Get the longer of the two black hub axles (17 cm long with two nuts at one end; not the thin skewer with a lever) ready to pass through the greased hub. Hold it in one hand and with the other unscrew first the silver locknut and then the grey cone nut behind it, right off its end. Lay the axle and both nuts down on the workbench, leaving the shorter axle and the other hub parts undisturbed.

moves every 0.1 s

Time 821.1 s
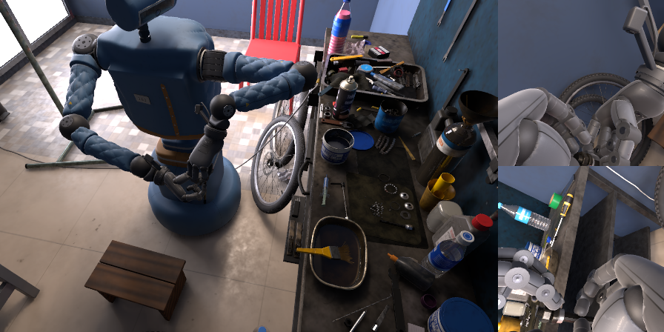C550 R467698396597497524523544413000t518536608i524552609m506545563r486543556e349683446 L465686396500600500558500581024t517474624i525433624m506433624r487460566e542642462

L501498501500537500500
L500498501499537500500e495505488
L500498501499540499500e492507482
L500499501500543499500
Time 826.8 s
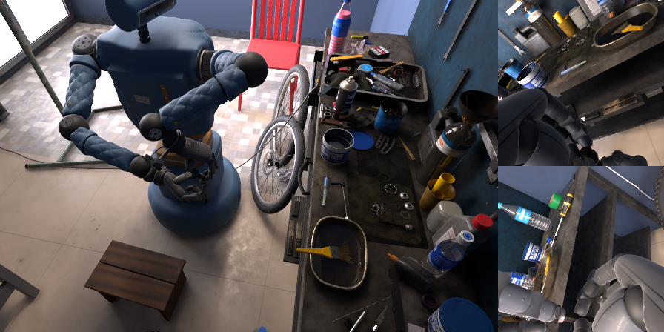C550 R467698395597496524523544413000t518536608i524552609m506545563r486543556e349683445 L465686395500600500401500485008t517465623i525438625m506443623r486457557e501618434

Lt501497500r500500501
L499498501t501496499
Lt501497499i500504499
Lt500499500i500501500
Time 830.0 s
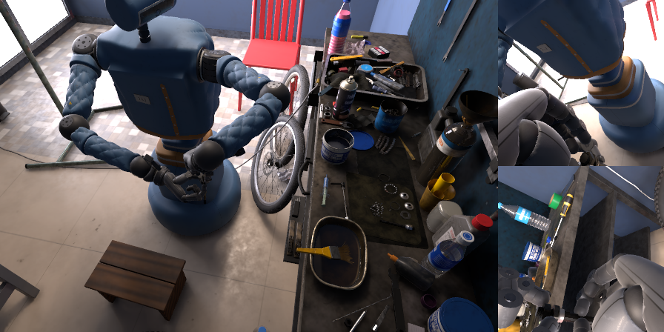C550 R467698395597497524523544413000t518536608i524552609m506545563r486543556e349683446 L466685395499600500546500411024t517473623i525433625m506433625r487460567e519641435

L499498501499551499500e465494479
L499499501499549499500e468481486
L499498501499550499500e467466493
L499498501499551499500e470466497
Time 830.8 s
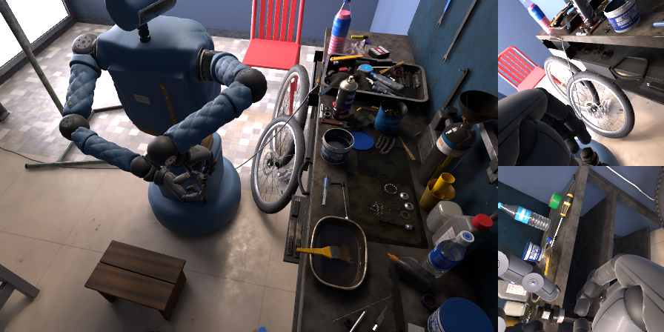C550 R467698395597497524523544413000t518536608i524552609m506545563r486543556e349683446 L466685395500600500449500414024t517473623i525433625m506433625r487460567e501627429

hold
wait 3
L498498502
hold
hold
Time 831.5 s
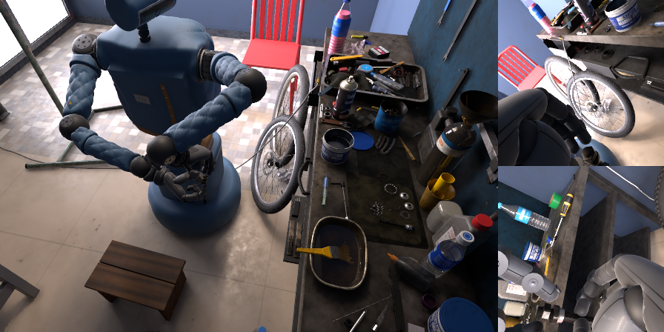C550 R467698395597497524523544413000t518536608i524552609m506545563r486543556e349683446 L465685395500600500450500414024t517473623i525433625m506433625r487460567e501627429

hold
Lt500497501i500505500m500504500
L500499501500499500500t500496501i499506500m500506500
Lt500495500i499506500
L500499502500496500500t500498499i500502499m500501499
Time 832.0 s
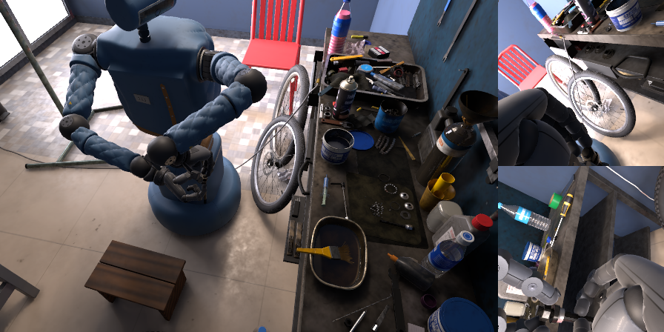C550 R467698395597497524523544413000t518536608i524552609m506545563r486543556e349683446 L465685395500600500450500413016t517470624i525438625m506438625r487460567e501627429

L499498502500477500500t501492498i500504499m500503499r500500499
L500498502500457500500t501488497i499506498m500505498r500500497e508504502
L501499502500448501500t502482495i499509498m500509497
L500498502500446501500t502482494i499511497m500508497r500500497
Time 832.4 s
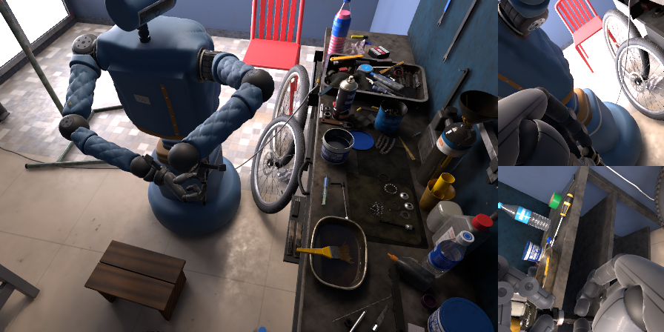C550 R467698396597497524523544413000t517536608i524552609m506545563r486543556e349683446 L466686395500600500513500401006t516464623i525438625m506445622r487460564e506628431

L500498502500446500500t502486495m500505498r500500497
L500498503500446500500t502491497i499510497m500501500r500500497e539518519
L499498503500446500500t503495499i499508498m500497502r500500497
L500499503500446500500t503497500i499507498m500496502r500500497
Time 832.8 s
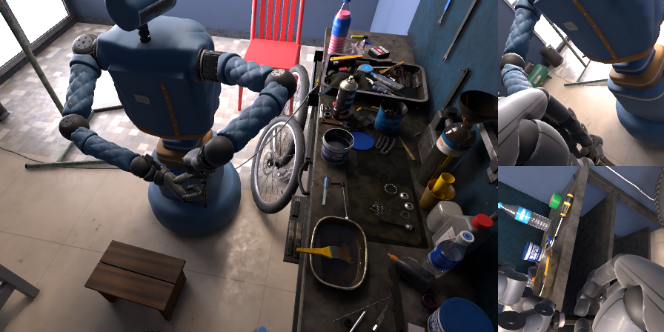C550 R467698396597497524523544413000t517536608i524552609m506545563r486543556e349683446 L466686395500600500582500443006t516465623i525439625m506446622r487460561e523634440

L499498503500446500500t503498500i500505499m500496502
L499498503500447500500t502498499m500497501r500499498
L499499502499451501500i500503499m500497501r500499500
L498499502499456500500t502498499r500499502
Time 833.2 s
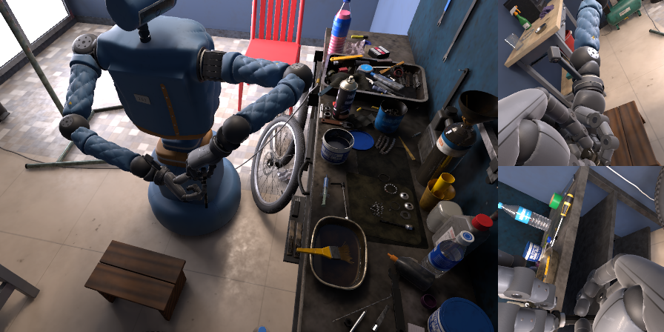C550 R467698396597497524523544413000t517536608i524552609m506545563r486543556e349683446 L466685396500600500599500517010t516467623i525440625m506442624r487459559e537639455

L498499502500460500500i500502499r500500503
L498499502500462500500r500501504e509502515
L498498502499464500500t501495499i500502499
L498498502499464499500t501494499i500503499m500501500r500500501e504503505
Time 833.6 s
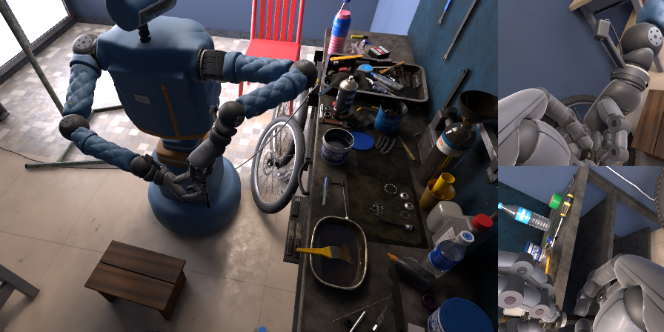C550 R467698396597496524523544413000t516536607i524552609m506545563r486543556e348683446 L465685396499600500573500568010t517467623i525440625m506441624r487460563e542640462

L499499502500463499500t501493499i500504499r500499498
L499499502500463499500r500500497e496500492
L498498501499461499500r500500497
L498499501499458499500t502497499i500504499r500500498
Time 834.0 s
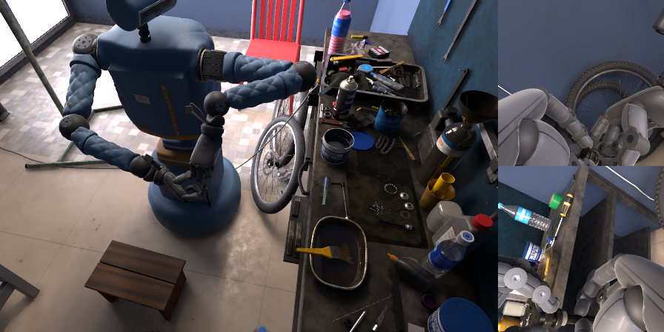C550 R467698395597497524523544413000t516537607i524552609m506545563r486543556e348683446 L465686396499600501523500597009t516466624i525439625m506442624r487459560e541640460

L498498501500455499500t502498499i500503499m500499500r500499500
L499498500500452499500r500500502
L499499500500449498500t502499500r500500503
L499499500500447498500
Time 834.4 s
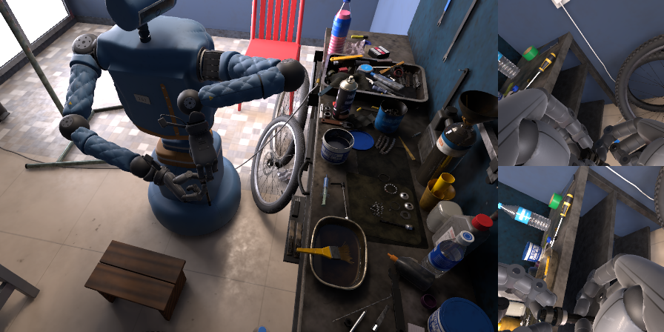C550 R467698395597496524523544413000t516537607i524552609m506545563r486543556e349683446 L465686396498600501459498591010t517467623i525440625m506441624r487459561e529631448

L499498500500447498500t501495499i500503499m500501500e453481466
L499498500500446498500r500500499e455479473
L499498501500446498500e453477479
L500498501500446498500t501496499e456480484
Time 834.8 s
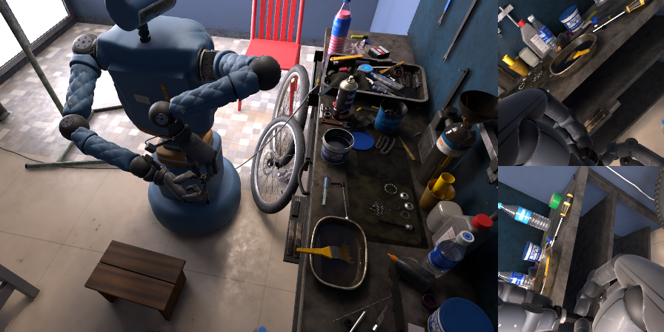C550 R467698396597496524523544413000t517536608i524552609m506545563r486543556e349683446 L465686395499600500403499522009t516466623i525439625m506442624r487459561e510622436

L500498501500450499500t502497499e463484489
L500498501500469499500m500499500
L499498501500489499500t501498500r500500501
hold
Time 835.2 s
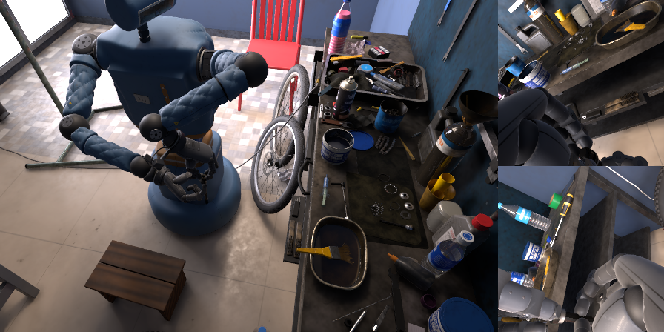C550 R467698396597497524523544413000t517536608i524552609m506545563r486543556e349683446 L465686395500600500401500483010t517467623i525439625m506442624r487459561e501617434

Lt501496499i500505499m500501500r500500501
Lt501496499i500503499m500501500r500500499
Lt500499500i500501500r500500499
L500499501499501500500t500501500i500499500m500499500
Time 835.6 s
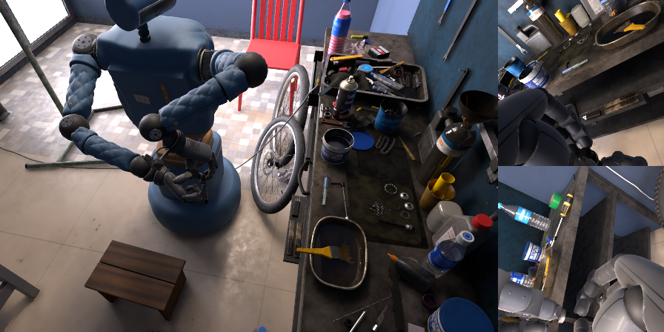C550 R467698395597497524523544413000t517536608i524552609m506545563r486543556e349683446 L465686395500600500401500484010t517467624i525439625m506442624r487459561e501618434

Lt500502500i500499500m500498500
L499498502500503500500t500503500i500498500m500496500
L499498502500521500500t500503500i500498500m500496500e505496505
L499498502500541500500t500505500i500495499m500493500r500500501
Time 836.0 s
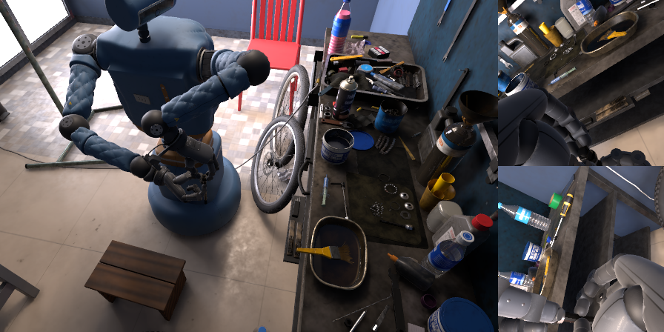C550 R467698395597497524523544413000t518536608i524552609m506545563r486543556e349683446 L465686395500600500400500507016t517470624i525436625m506438624r487459561e503617435

L499498502499549499500r500501503
L499498502499550500500t500503500i500497500r500501504e530504517
L498498502500550500500r500501504
L498498502500550500500t500501500r500500503e542526519
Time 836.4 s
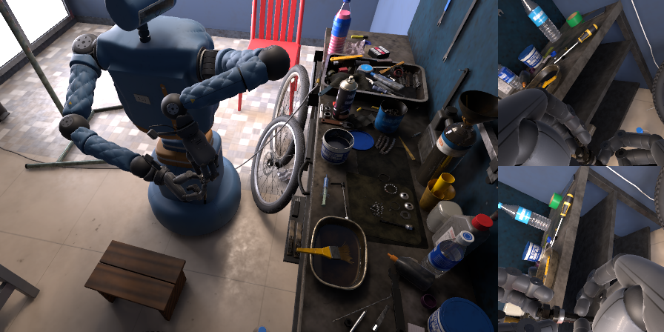C550 R467698396597497524523544413000t518536608i524552609m506545563r486543556e349683446 L465685395500600500433500575023t517473624i525432625m506434624r487460565e517618443

L499499502500550500500i500501500m500499501e546538521
L501499502500550499500
L500498502500548499500
L499498502500546500500
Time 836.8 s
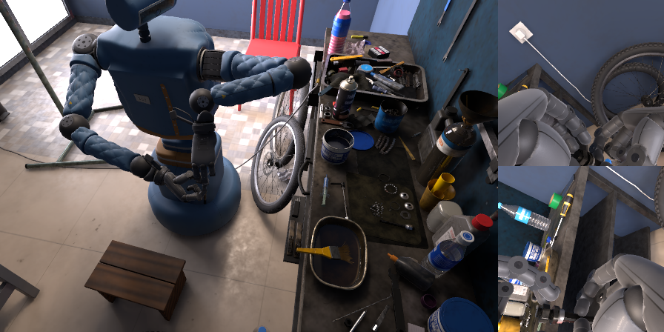C550 R467698396597497524523544413000t518536608i524552609m506545563r486543556e349683446 L465685396500600500502500600024t517473623i525433625m506433625r487460566e535633454

L500499502500543500500
L501498501500540500500
L500498501500539500500
L500499501500538500500
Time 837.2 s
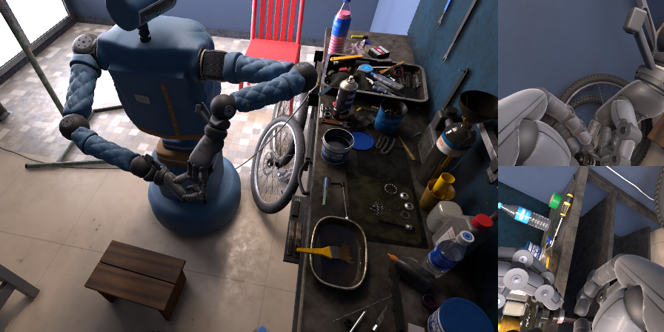C550 R467698396597497524523544413000t518536608i524552609m506545563r486543556e349683446 L465685396500600500559500581024t517473623i525433625m506433625r487460566e542642462

L500499501499538500500
L500498501499538500500
L500498501500539499500e493505484
Re502506502 L500499502500541499500e488510477
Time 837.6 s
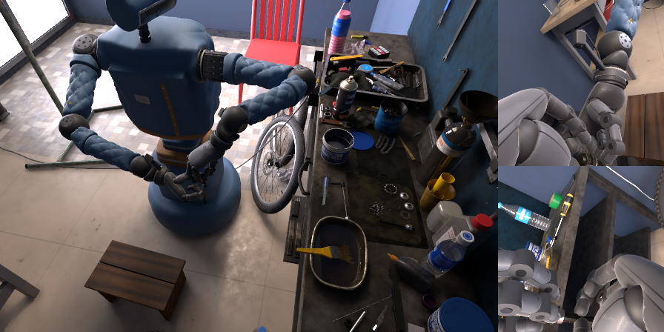C550 R467698396597497524523544413000t518536608i524552609m506545563r486543556e349683445 L466685396500600500594500534024t517473623i525433625m506433625r487460566e541645459

L500500502500545500500
L500498501500549500500
L499498501499551500500
L499499501499551499500
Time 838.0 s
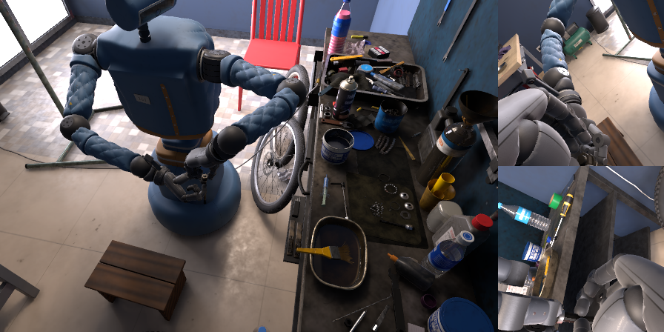C550 R467698395597497524523544413000t518536608i524552609m506545563r486543556e349684446 L466685396499600500592500462024t517473623i525433625m506433625r487460566e532646446

L499499501500550499500e464495465
L499498500500550499500
L499498500499551499500e462493472
L500499501499550499500
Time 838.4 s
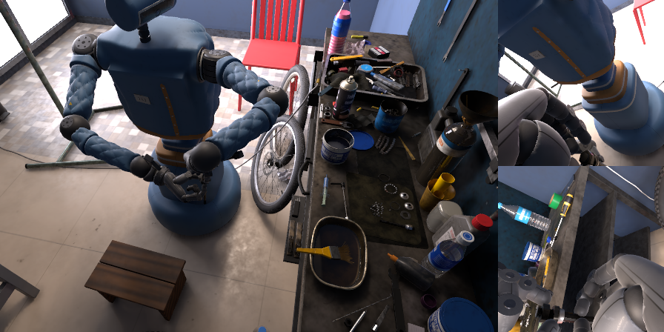C550 R467698395597497524523544413000t518536608i524552609m506545563r486543556e349684446 L466686395499600500539500408024t517473623i525433625m506433625r487460566e517644433

L499498501499548499500e467482483
L499499501499547499500e468465490
Rt505515494i499481482 L499497500499548499500e467460496
L499497501499548499500e472467498
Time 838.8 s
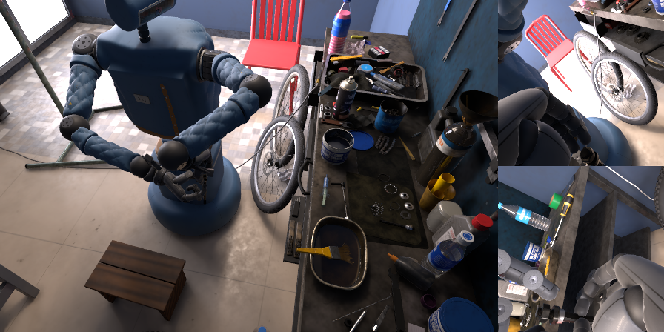C550 R467698396597497524523544413000t518536608i524552609m506545563r486543556e349684446 L466685395499600500468500405024t517473623i525433625m506433625r487460566e504632429

L500498501500533499500
hold
L500499501500502500500
hold
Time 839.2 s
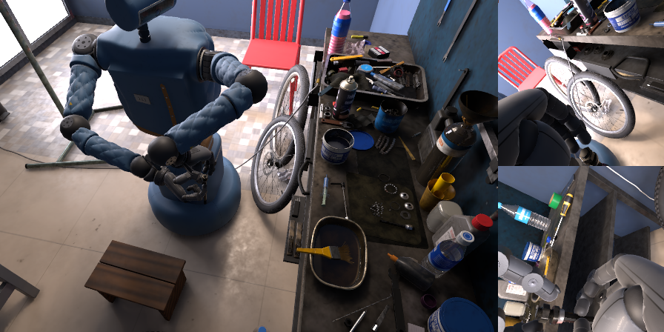C550 R467698395597497524523544413000t518536608i524552609m506545563r486543556e349684446 L466685395500600500449500414024t517473623i525433625m506433625r487460566e501627429

Lt500498500i500502500m500502500
L498499502499499500500t500495500i499506500m500506500
L499499502
L499498502t500496500i500505500m500506500
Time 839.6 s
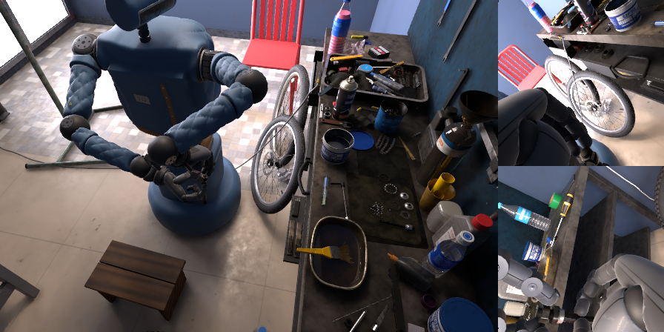C550 R467698395597497524523544413000t518536608i524552609m506545563r486543556e349684446 L466685395500600499450500414016t517470624i525437625m506437625r487460566e501627429

L499498502500498500500t500499500i500502500m500502500
L499498502500481500500t501493498i500505498m500504498r500500499e500501500
L500499501500459500500t501488496i499507497m500506497r500500497
L501498501500448500500e515505505
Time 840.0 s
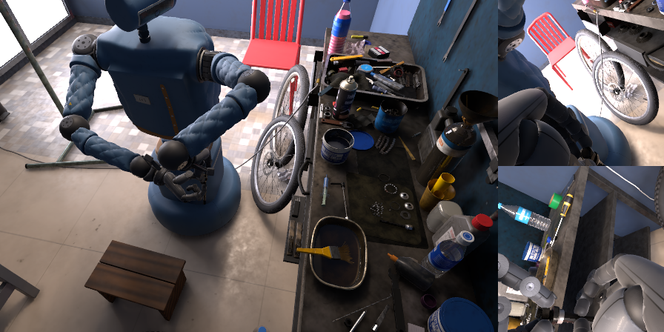C550 R467698395597496524523544413000t518536608i524552609m506545563r486543556e349684446 L466685395500600499479499402009t517467623i525440624m506442623r487460565e503628429

L501498502500446501500t501489497i499507498r500500497
L500498503499446500500t502489497i499508498m500502499r500500497e532511514
L499498503500446500500e537518517
L499498503500446501500t503490498r500500497e541521523
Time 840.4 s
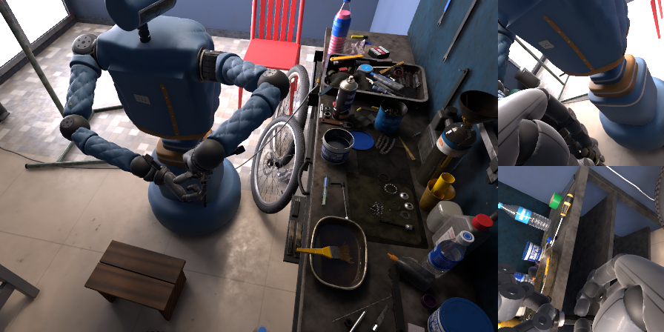C550 R467698396597497524523544413000t517536608i524552609m506545563r486543556e349684446 L466685395501600499558499418006t516465622i525439625m506445622r487460562e517632436

L499498503500446501500t503492498i499507498r500500497
L499498503500446500500t503494499i499506499m500499501
L499498502499447500500t503496499i500505499m500498502r500499497
L498498502499451501500t502498500i500504499m500497502e526505532
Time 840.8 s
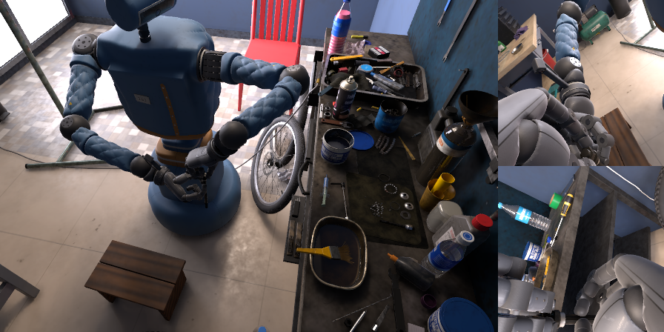C550 R467698396597497524523544413000t517536607i524552609m506545563r486543556e349684446 L466685396501600500600499497008t517466623i525439625m506444623r487459558e534638451

L498498503499455501500t502499500r500498500
L498498503499459500500t501499500i500503499m500498501r500499502
L498499502500462500500i500502499r500500503
L498499502500463500500t501499499m500498500r500501504
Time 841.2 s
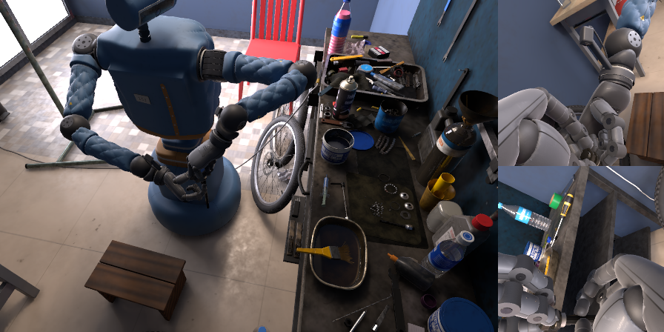C550 R467698396597497524523544413000t516537607i524552609m506545563r486543556e349684446 L465685396500600500583500556010t517468624i525440625m506442624r487458560e541640461

L498498502499464500500i500501500r500501504e503503505
L499498502499464500500e501505500
L499499501499463499500t501496499m500501500
L499498501500461499500t501493498i500504498m500503499e492496486
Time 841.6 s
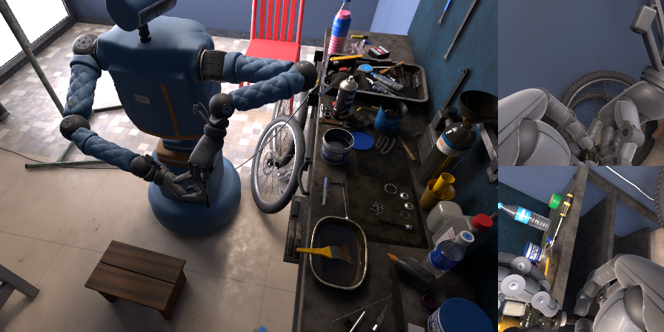C550 R467698395597497524523544413000t516537607i524552609m506545563r486543556e349684446 L465685396500600500547500588011t517468623i525440625m506441624r487459563e542641462

L498498501500458500500t501491498i500505498r500500497
L498499501499456500500t501492498
L498498500499453499500
L498498500500450500500r500500497e463473465
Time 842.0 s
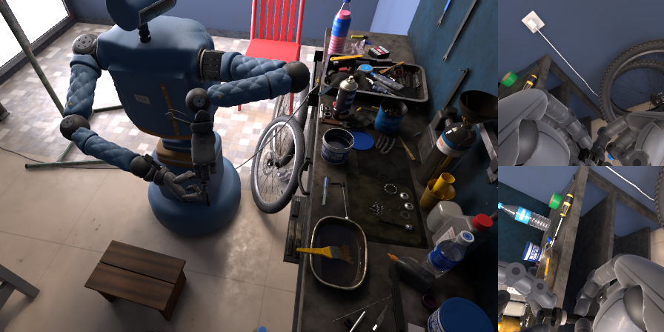C550 R467698395597497524523544413000t517537607i524552609m506545563r486543556e349684446 L465685396499600500473500596009t516466623i525440625m506443623r487459560e534635452

L499498500500447500500
L500498500500446499500t502494499r500499497e455480466
L499498500500446499500e452477472
L499498501500446499500r500499499e454476479
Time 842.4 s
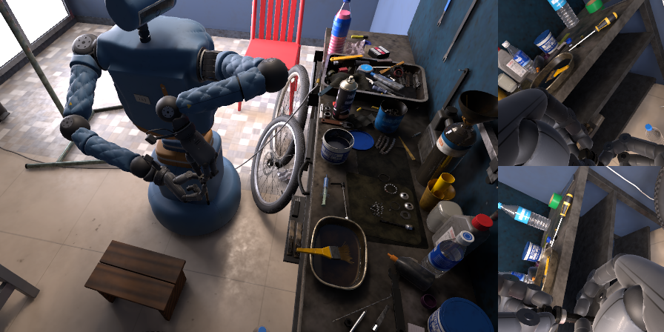C550 R467698395597496524523544413000t517537607i524552609m506545563r486543556e349684446 L465685395499600499411500546009t517466623i525440625m506443623r487458557e516625438

L499498501500445499500t502495499i500504499e457479484
L500498501501447500500t502496499e462482489
L500498501500464500500t501497499m500501500r500500501
L499498501i500504499m500499500r500500502
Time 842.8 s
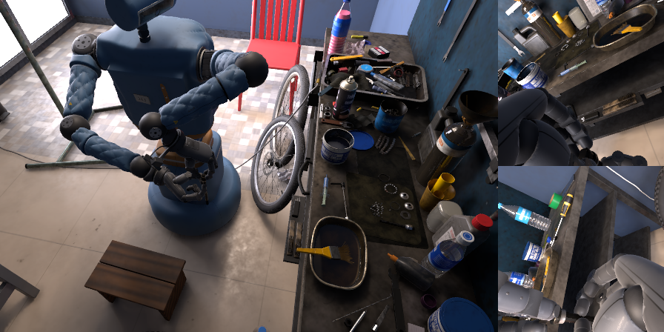C550 R467698395597496524523544413000t517536607i524552609m506545563r486543556e349684446 L465685395500600499401500484009t517466623i525439625m506443624r487458557e502617434

L499498501500498500500t501498499
Lr500501502
Lt501498500i500504499
Lt500499500i500501500
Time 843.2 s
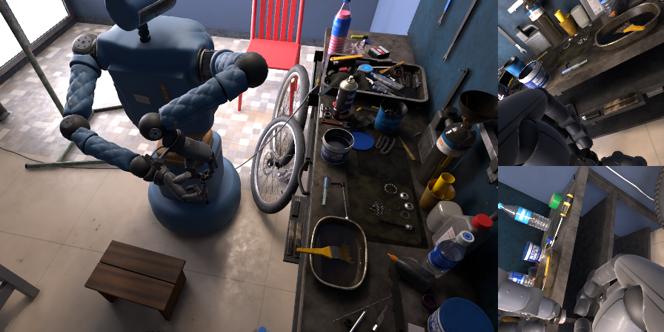C550 R467698395597497524523544413000t517536607i524552609m506545563r486543556e349684446 L465685395500600499401500484010t517467623i525439625m506442623r487459559e501618434

L500499501501500499500t499500500i500499500r500499499
Lt500501500i500499500m500499500
L499499502500501500500t500502500i500498500m500498500
L499498502500519500500t500503500i500498500m500497500e505497504
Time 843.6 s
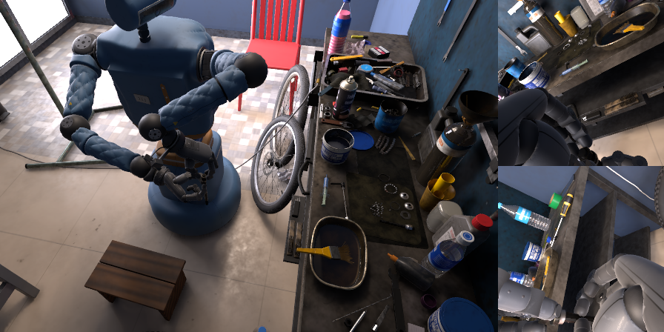C550 R467698395597497524523544413000t517536607i524552609m506545563r486543556e349684446 L465685395500600500401500488013t517468623i525437625m506441624r487458559e501618433

L499498502500541500500t500505500i500495500m500494500
L499498502500551500500i501495499m500494500r500501504
L499498502500553500500i500497499m500495501r500502506e535504519
L499498502500554501500t500502500m500497501r500502506
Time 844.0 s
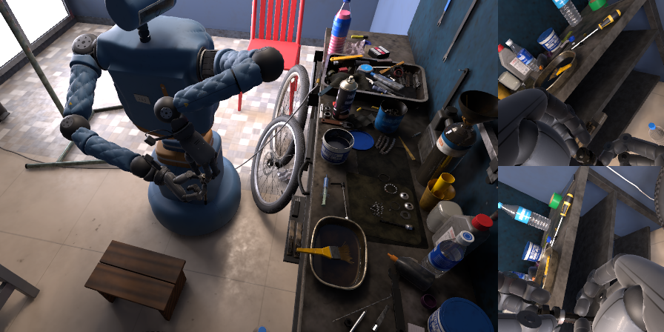C550 R467698396597497524523544413000t517536608i524552609m506545563r486543556e349684446 L465685395500600500421500561023t517472623i525432624m506434624r487459563e512618440

L499498502500554500500r500501504e546525523
L499498502500553500500r500500503
L500499502500552500500
L500498502500549500500
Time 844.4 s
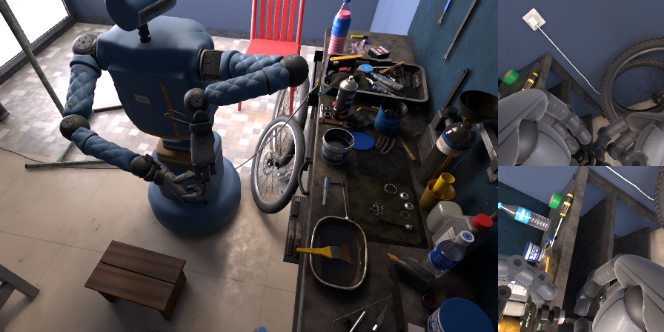C550 R467698395597497524523544413000t517536608i524552609m506545563r486543556e349684446 L465685396500600501480499598024t517473623i525433624m506433624r487460566e532630452

L500498502500546500500
L500499501500543500500e519521520
L500499501500541501500
L500498501500539501500
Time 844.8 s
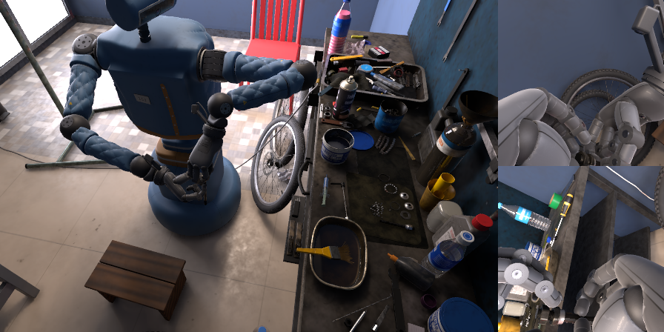C550 R467698396597497524523544413000t517536608i524552609m506545563r486543556e349684446 L465685396500600501552500585024t517473623i525433624m506433624r487460567e541640461

L501498501500538500500
L501499502500539500500
L500499501500539500500e495507487
L500499501499540500500
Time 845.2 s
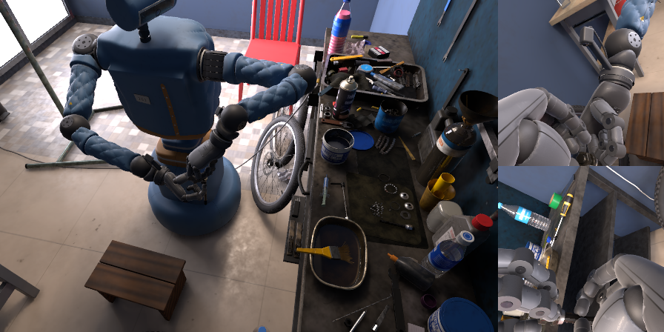C550 R467698396597497524523544413000t517536608i524552609m506545563r486543556e349684446 L466685396500600501591500542024t517473623i525433624m506433624r487460567e541643460

L500499502500542500500
L500498501500545500500
L499498501500549500500
L499499501499553500500
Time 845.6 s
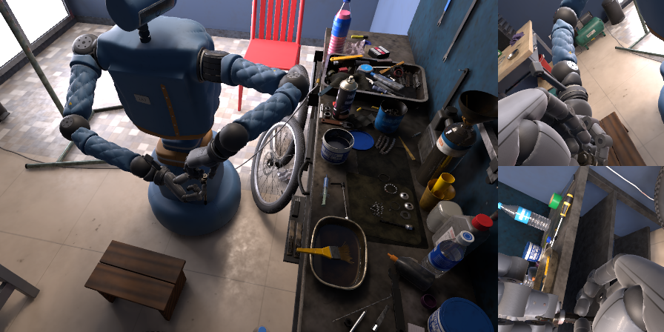C550 R467698395597497524523544413000t517536608i524552609m506545563r486543556e349684446 L466685396500600501598500483024t517473623i525433624m506433624r487460567e534643449

L499499501499554500500e463494462
L499498501500554499500
L500498501500554499500
L500499500500553500500e461497473
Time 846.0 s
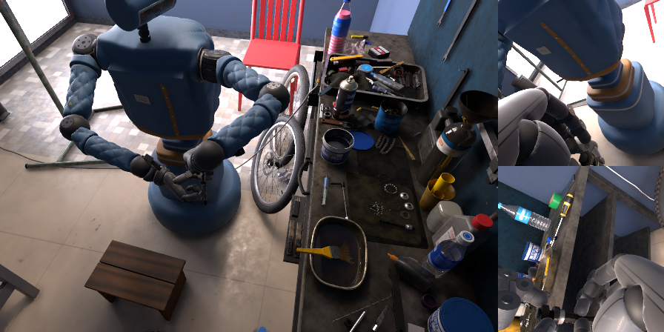C550 R467698395597497524523544413000t517536608i524552609m506545563r486543556e349684446 L466685395499600501545501411024t517473623i525433624m506433624r487460567e518642434

L499499500499549499500
L499498501499544499500e471482488
L499499501499545499500e470465493
L499498501499550499500e469462498
